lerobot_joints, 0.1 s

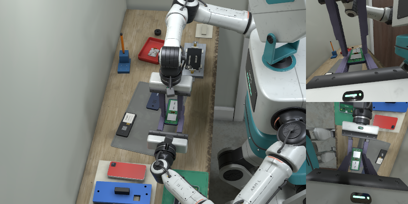R joints 106 8 -83 89 -74 99 4, 399 28 149, 0 0 -100, 98 -18 0, 42. L joints 68 49 -90 102 -5 46 -108, 389 -21 113, -18 -98 0, -98 18 0, 47. Torso joints 205. Base. Camera 414 1107 1428, 3 -66 -75, -100 0 -4
{"right_j1.pos": 105.6, "right_j2.pos": 7.7, "right_j3.pos": -83.1, "right_j4.pos": 89.2, "right_j5.pos": -74.4, "right_j6.pos": 99.1, "right_j7.pos": 4.3, "right_grip.pos": 33, "left_j1.pos": 68.0, "left_j2.pos": 48.8, "left_j3.pos": -90.1, "left_j4.pos": 102.0, "left_j5.pos": -5.2, "left_j6.pos": 46.3, "left_j7.pos": -108.2, "left_grip.pos": 37, "t1.pos": 205.3, "forward.pos": 0.0, "left.pos": 0.0, "turn_left.pos": 0.0}

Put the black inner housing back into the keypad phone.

{"right_j1.pos": 106.6, "right_j2.pos": 7.8, "right_j3.pos": -82.5, "right_j4.pos": 85.8, "right_j5.pos": -74.0, "right_j6.pos": 100.7, "right_j7.pos": 1.4, "right_grip.pos": 48, "left_j1.pos": 68.0, "left_j2.pos": 48.7, "left_j3.pos": -90.1, "left_j4.pos": 101.9, "left_j5.pos": -5.2, "left_j6.pos": 46.3, "left_j7.pos": -108.2, "left_grip.pos": 29, "t1.pos": 205.2, "forward.pos": -0.2, "left.pos": 0.0, "turn_left.pos": 0.0}
